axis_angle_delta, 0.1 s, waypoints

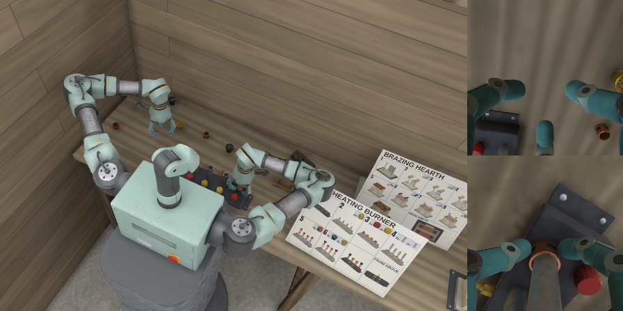R 388 -107 908, 0 1 -100, -100 1 0, 31, tips 0 -24 146, 20 11 146, -21 12 147. L 445 299 990, 0 0 -100, 77 64 0, 44, tips 0 30 146, 26 -15 146, -26 -15 147. Base. Camera -393 -288 2232, 56 17 -81, 41 -90 10

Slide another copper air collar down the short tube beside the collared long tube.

right position: 0.0 0.0 0.0; rotation: -0.83 0.55 0.11 0.8; gripper: 3.6; thumb: 0.0 -0.2 0.0; index: 0.2 0.1 0.0; middle: -0.1 0.1 0.0
left position: 0.0 0.1 0.0; rotation: -0.33 0.44 0.83 0.6; gripper: 4.3; thumb: 0.0 0.0 0.0; index: 0.0 0.0 0.0; middle: 0.0 0.0 0.0
base: 0.0 0.0 0.1
